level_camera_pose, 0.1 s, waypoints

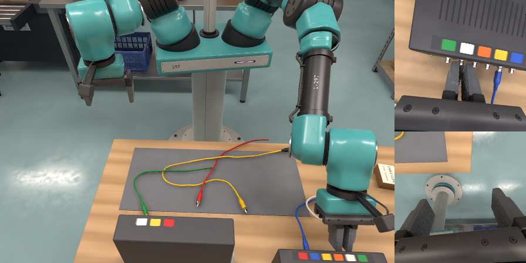R -220 447 559, 0 100 0, -99 0 -12, 94. L 288 564 238, -1 82 -58, -100 0 2, 9. Camera 1425, 0 72 70, 100 0 0
R445612390500600500401500488094 L572641309499582442400500502009

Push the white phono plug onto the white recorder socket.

L572641310499582443400500502019
